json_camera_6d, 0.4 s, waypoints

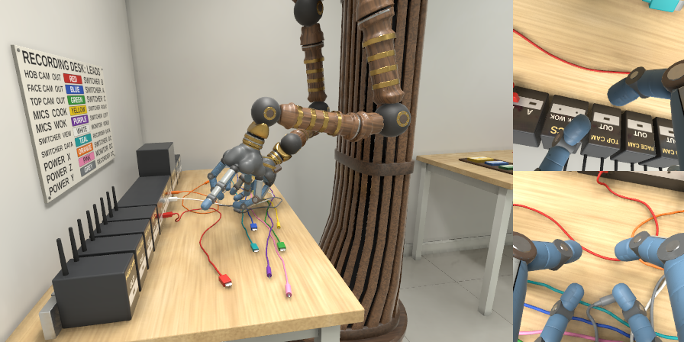R -75 84 1110, -73 66 -17, 10 35 93, 55, tips 0 -37 179, 37 0 179, 0 38 179, -38 0 179. L -85 93 884, -39 90 17, 86 42 -28, 33, tips 0 26 163, 146 0 158, 0 -26 163, -143 0 160. Base. Camera 436, -3 -97 -25
{"right": {"position": [-0.075, 0.084, 1.110], "rotation": [-0.674, -0.662, 0.327, 0.103, 0.354, 0.930], "gripper": 0.055, "thumb": [0.000, -0.037, 0.179], "index": [0.037, 0.000, 0.179], "middle": [0.000, 0.038, 0.179], "ring": [-0.038, 0.000, 0.179]}, "left": {"position": [-0.085, 0.093, 0.884], "rotation": [0.323, -0.033, 0.946, 0.861, 0.425, -0.279], "gripper": 0.033, "thumb": [0.000, 0.026, 0.163], "index": [0.146, 0.000, 0.158], "middle": [0.000, -0.026, 0.163], "ring": [-0.143, 0.000, 0.160]}, "base": [0.000, 0.000, 0.000]}

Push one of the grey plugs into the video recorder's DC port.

{"right": {"position": [-0.072, 0.067, 1.106], "rotation": [-0.673, -0.663, 0.328, 0.104, 0.354, 0.929], "gripper": 0.050, "thumb": [0.000, -0.037, 0.179], "index": [0.037, 0.000, 0.179], "middle": [0.000, 0.037, 0.179], "ring": [-0.037, 0.000, 0.179]}, "left": {"position": [-0.085, 0.093, 0.884], "rotation": [0.323, -0.032, 0.946, 0.862, 0.424, -0.279], "gripper": 0.033, "thumb": [0.000, 0.027, 0.163], "index": [0.146, 0.000, 0.158], "middle": [0.000, -0.026, 0.162], "ring": [-0.147, 0.000, 0.157]}, "base": [0.000, 0.000, 0.000]}
